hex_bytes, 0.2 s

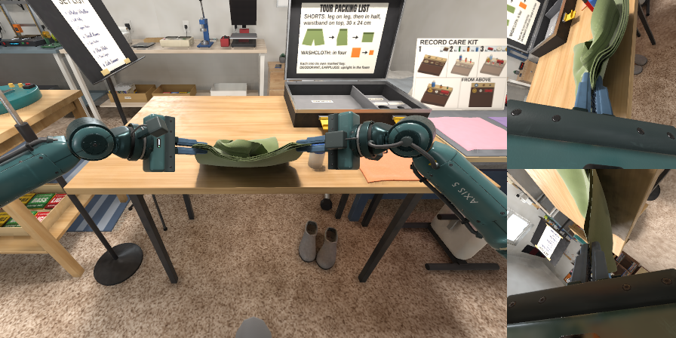R 114 274 439, -72 43 55, -1 78 -63, 4. L -122 278 435, 71 44 55, 0 78 -63, 4. Base. Head 0 38. Camera 1187, 0 62 79, 100 0 0

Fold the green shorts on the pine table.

78D6E97996F58178F5FFF8656E87987038056F7FFF800800800800800
